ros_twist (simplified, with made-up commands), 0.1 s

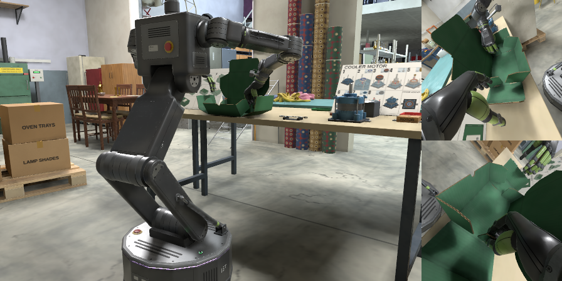R 477 -161 828, 4 -13 -99, 20 97 -12, 0, tips 16 39 123, 23 52 124, 3 50 123, -12 51 120, -23 48 108. L 512 174 913, -8 -7 -99, -16 99 -6, 86, tips 15 4 125, 21 -99 126, 4 -95 127, -13 -97 123, -28 -95 107. Base. Camera -1125 -916 968, 83 53 -18, 54 -84 -1

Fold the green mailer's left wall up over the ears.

right_twist: {linear: {x: 0.000, y: 0.000, z: 0.000}, angular: {x: 0.00, y: 0.00, z: 0.00}}
right_gripper: {position: 0.000}
right_thumb: {thumb_x: 0.000, thumb_y: 0.000, thumb_z: 0.000}
right_index: {index_x: 0.000, index_y: 0.000, index_z: 0.000}
right_middle: {middle_x: 0.000, middle_y: 0.000, middle_z: 0.000}
right_ring: {ring_x: 0.000, ring_y: 0.000, ring_z: 0.000}
right_little: {little_x: 0.000, little_y: 0.000, little_z: 0.000}
left_twist: {linear: {x: 0.003, y: 0.195, z: 0.012}, angular: {x: 0.10, y: 0.32, z: 0.80}}
left_gripper: {position: 0.096}
left_thumb: {thumb_x: 0.000, thumb_y: 0.000, thumb_z: 0.000}
left_index: {index_x: 0.000, index_y: 0.000, index_z: 0.000}
left_middle: {middle_x: 0.000, middle_y: 0.000, middle_z: 0.000}
left_ring: {ring_x: 0.002, ring_y: -0.026, ring_z: -0.003}
left_little: {little_x: -0.005, little_y: -0.013, little_z: -0.006}
cmd_vel: {linear: {x: 0.000, y: 0.000}, angular: {z: 0.00}}
